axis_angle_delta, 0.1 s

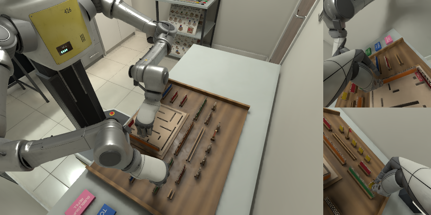R 732 -269 103, -3 0 -100, 94 33 -2, 0, tips 17 43 134, 18 59 135, 7 49 68, -11 47 60. L 598 -139 106, 1 -7 -100, -19 98 -7, 5, tips 16 -36 134, 17 -66 135, 7 -48 74, -11 -44 67. Base. Camera 865 -427 698, -35 55 -76, 86 50 -3

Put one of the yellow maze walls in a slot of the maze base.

right position: -5.6 1.8 0.0; rotation: 0.05 0.11 0.99 18.3; thumb: 0.0 1.2 -0.5; index: 0.2 -1.2 -0.4; middle: 0.0 0.0 0.0; ring: 0.0 0.0 0.0
left position: 3.0 2.2 0.4; rotation: 0.04 0.04 1.00 17.2; gripper: 0.6; thumb: 0.0 0.1 0.0; index: 0.0 -0.1 0.0; middle: 0.0 0.2 0.4; ring: 0.0 0.0 0.3
base: 0.0 0.0 0.0
